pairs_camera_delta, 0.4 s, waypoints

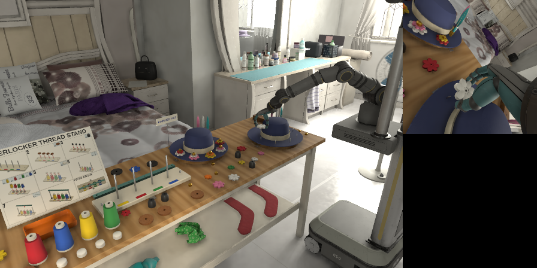R 342 -49 1730, 3 91 41, -77 -24 59, 50, tips 13 6 105, 20 69 106, 5 69 105. Base. Camera 784, -2 -91 -40

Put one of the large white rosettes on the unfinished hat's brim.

position x=+1 y=+25 z=+9 grip=-15 thumb thumb_x=+0 thumb_y=+14 thumb_z=-1 index index_x=+0 index_y=-6 index_z=-1 middle middle_x=+0 middle_y=-8 middle_z=-2 | base forward=+0 left=+0 turn_left=+0.0
